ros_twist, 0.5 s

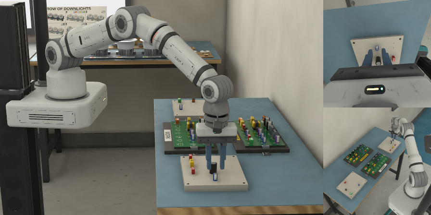R 628 -433 69, 0 0 -100, -99 -16 0, 26. Base. Camera 670 -1866 680, -13 95 -29, 99 13 -1

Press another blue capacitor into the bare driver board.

twist: {linear: {x: 0.000, y: 0.000, z: -0.036}, angular: {x: 0.00, y: 0.00, z: 0.00}}
gripper: {position: 0.026}
cmd_vel: {linear: {x: 0.000, y: 0.000}, angular: {z: 0.000}}
